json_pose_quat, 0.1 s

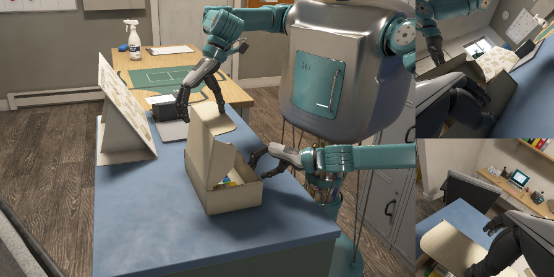R 592 38 1084, -7 24 -97, 96 -26 -13, 80, tips 15 -1 125, 22 94 125, 4 94 126. L 449 107 899, 33 -51 -79, -44 66 -61, 23, tips 15 -28 125, 21 -66 126, 4 -65 125. Base. Camera 1042 739 1430, -49 -75 -45, -83 55 0
{"right": {"position": [0.592, 0.038, 1.084], "rotation": [0.114, -0.792, -0.598, -0.045], "gripper": 0.080, "thumb": [0.015, -0.001, 0.125], "index": [0.022, 0.094, 0.125], "middle": [0.004, 0.094, 0.126]}, "left": {"position": [0.449, 0.107, 0.899], "rotation": [0.091, -0.273, 0.907, -0.309], "gripper": 0.023, "thumb": [0.015, -0.028, 0.125], "index": [0.021, -0.066, 0.126], "middle": [0.004, -0.065, 0.125]}, "base": [0.000, 0.000, 0.000]}

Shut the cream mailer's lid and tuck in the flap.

{"right": {"position": [0.574, 0.049, 1.070], "rotation": [0.127, -0.789, -0.600, -0.035], "thumb": [0.015, 0.000, 0.125]}, "left": {"position": [0.449, 0.107, 0.900], "middle": [0.004, -0.066, 0.125]}}
